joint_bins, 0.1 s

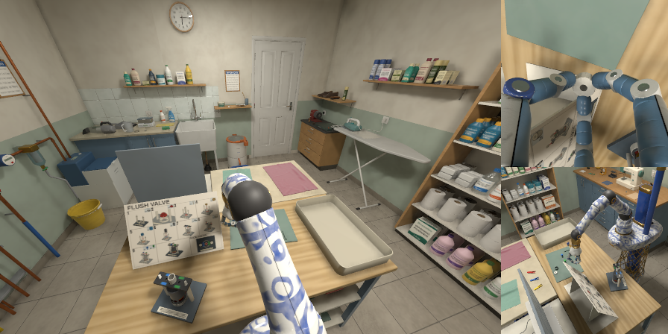R joints -17 39 -13 90 8 43 -158, 610 65 957, 16 -2 -99, -93 35 -16, 21, tips 0 -20 145, 15 9 144, -16 8 144. Torso joints 575. Base. Camera 28 128 1624, 83 -22 -51, -25 -97 0

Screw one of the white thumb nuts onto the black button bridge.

118 118 127 139 125 126 139 11 128 128 128 128 128 128 128 128 128 128 128 128 128
